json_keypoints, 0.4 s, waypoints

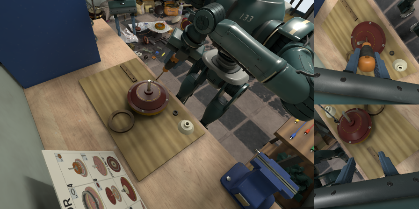R 449 -254 245, 17 52 -84, 90 -43 -8, 54. L 418 22 271, 12 -38 -92, -59 72 -37, 30. Base. Camera 750 355 667, -38 -43 -82, -82 57 8
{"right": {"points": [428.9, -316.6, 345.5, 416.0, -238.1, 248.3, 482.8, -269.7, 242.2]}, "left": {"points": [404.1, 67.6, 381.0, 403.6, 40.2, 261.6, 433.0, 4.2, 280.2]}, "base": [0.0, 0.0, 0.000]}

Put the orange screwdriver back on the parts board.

{"right": {"points": [445.2, -274.1, 349.7, 414.4, -189.1, 262.4, 487.4, -200.8, 256.8]}, "left": {"points": [408.4, 56.7, 378.2, 410.7, -6.4, 274.3, 444.8, -17.7, 289.1]}, "base": [0.1, -0.1, 0.000]}
